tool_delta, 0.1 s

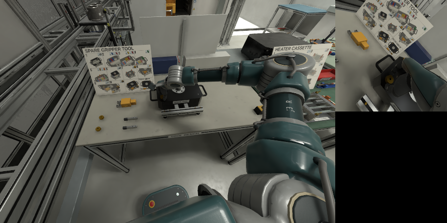R -31 467 475, -2 100 0, -47 -1 88, 14, tips 14 27 124, 15 66 125, 7 45 70, -10 42 62, -22 41 56. Base. Head -17 52. Camera 1421, 0 79 61, 100 0 0

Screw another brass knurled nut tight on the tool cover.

R500500500500500500503t494498500i506501500m500500499r500500500l500500500 B500500500
